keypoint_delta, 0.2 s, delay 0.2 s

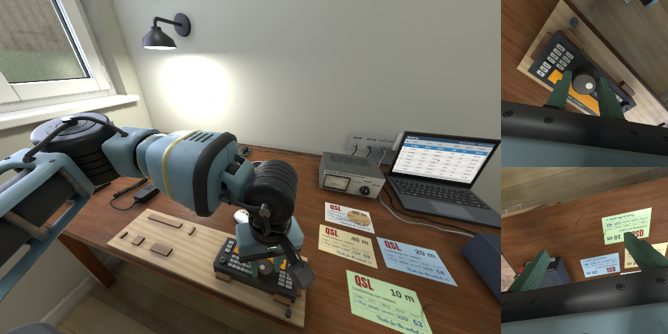R 381 244 55, 0 100 0, -95 0 31, 110. L 32 364 185, 0 100 0, -98 0 -19, 38. Base. Camera 437, 0 53 85, 100 0 0

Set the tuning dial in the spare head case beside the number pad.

L500508500504500501496500499 B500500500
